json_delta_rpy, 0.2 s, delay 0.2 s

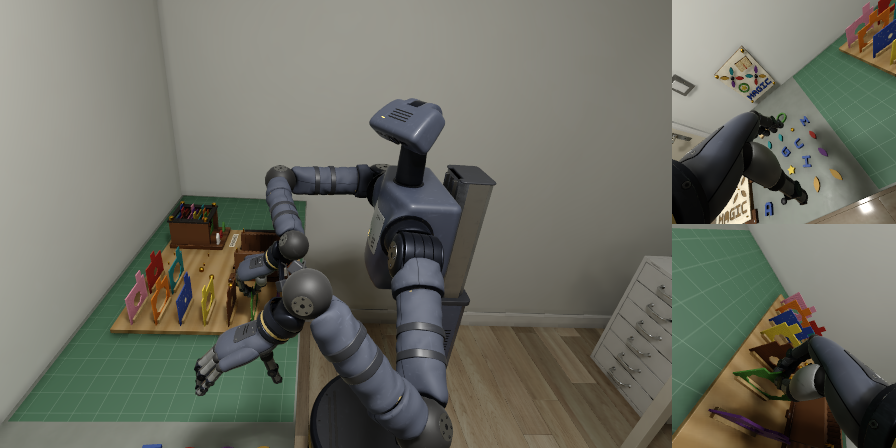R 451 72 127, 4 -34 -94, 100 1 4, 0, tips 15 41 124, 24 54 125, 7 54 125, -10 40 63, -21 39 56. L 407 455 246, 0 0 -100, -100 0 0, 96, tips 15 12 123, 21 -106 124, 4 -106 125, -13 -107 122, -28 -104 102. Base. Camera 306 902 784, -7 -88 -46, -100 4 7

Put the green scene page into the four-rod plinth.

{"right": {"position": {"x": -0.5, "y": -7.1, "z": 23.5}, "rotation": {"roll": 0.3, "pitch": 0.0, "yaw": 0.2}, "ring": {"ring_x": 0.1, "ring_y": -0.1, "ring_z": -1.3}, "little": {"little_x": -0.1, "little_y": 0.5, "little_z": -1.0}}}
